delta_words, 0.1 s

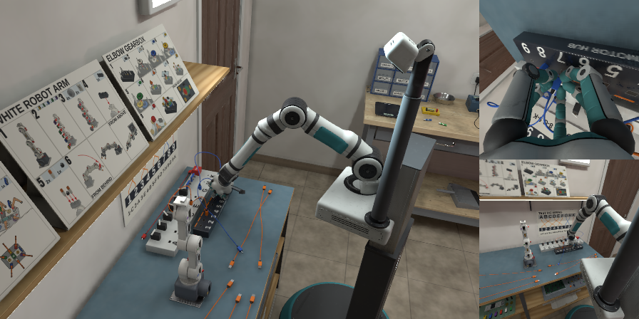R -44 1214 1638, -19 82 54, -95 0 -33, 16, tips 0 -17 144, 14 -5 143, 8 11 143, -6 16 144, -17 -9 145. Base. Camera 1289, 3 53 85, 100 -5 0

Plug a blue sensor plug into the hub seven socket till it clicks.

R left 2 down 4 away 2 tipaway 0 close 3t500500500i500500500m500500500r499494498l503505498 B500500500
